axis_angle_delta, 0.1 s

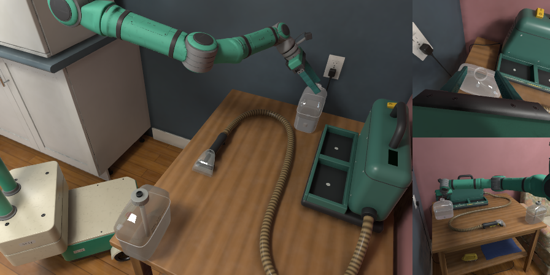R 933 -211 897, 58 -40 -71, -57 -82 0, 82. Camera 137 -1090 1535, 25 72 -65, 95 -32 1

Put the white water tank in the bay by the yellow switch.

position: 0.0 0.0 0.0; rotation: 0.01 0.00 -1.00 0.5; gripper: 4.2
